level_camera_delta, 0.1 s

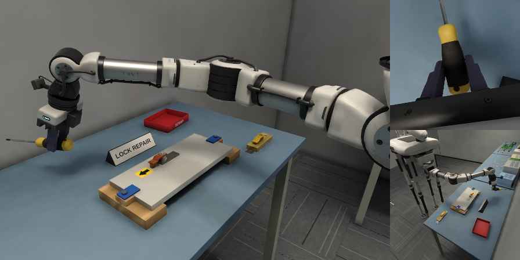R -361 348 647, -35 93 10, 22 -2 98, 32. Base. Camera 459, 0 43 90, 100 -1 0

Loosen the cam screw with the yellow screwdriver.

R508444501505511503468 B500500500
